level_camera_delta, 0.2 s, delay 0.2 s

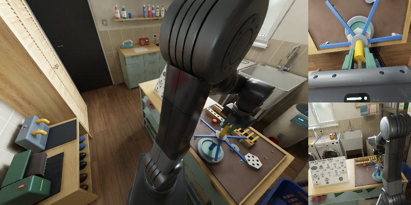R 360 452 303, 0 100 0, 42 0 -91, 23. Base. Camera 712, 0 68 74, 100 0 0

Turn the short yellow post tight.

R501500501500611500490 B500500500
